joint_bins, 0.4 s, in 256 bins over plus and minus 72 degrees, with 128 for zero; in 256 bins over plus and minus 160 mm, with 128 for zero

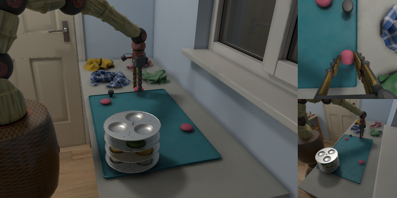R joints -19 24 59 39 0 57 31, 689 224 57, 0 0 -100, 21 98 0, 44. Torso joints 181. Base. Camera 94 -964 617, 44 79 -43, 88 -48 3

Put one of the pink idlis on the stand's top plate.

136 104 136 145 129 126 117 84 128 128 128 128
